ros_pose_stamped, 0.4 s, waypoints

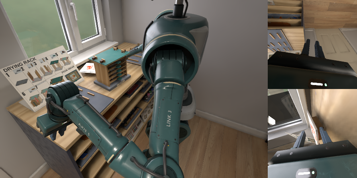R 590 -465 54, 91 37 -20, -19 -8 -98, 49. L 403 400 229, 43 0 -91, 45 87 21, 18. Base. Camera 79 657 654, 16 -78 -60, -98 -18 -2
right_pose: {position: {x: 0.5900, y: -0.4655, z: 0.0543}, orientation: {x: -0.644, y: 0.433, z: -0.353, w: 0.523}}
right_gripper: {position: 0.0490}
left_pose: {position: {x: 0.4034, y: 0.4003, z: 0.2293}, orientation: {x: 0.251, y: 0.943, z: 0.055, w: 0.211}}
left_gripper: {position: 0.0181}
base: {forward: 0.0000, left: 0.0000, turn_left: 0.000}

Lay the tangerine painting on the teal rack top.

right_pose: {position: {x: 0.6000, y: -0.4617, z: 0.0541}, orientation: {x: -0.642, y: 0.436, z: -0.349, w: 0.525}}
left_pose: {position: {x: 0.4033, y: 0.4003, z: 0.2293}, orientation: {x: 0.251, y: 0.943, z: 0.055, w: 0.211}}
base: {forward: -0.0004, left: 0.0002, turn_left: 0.000}
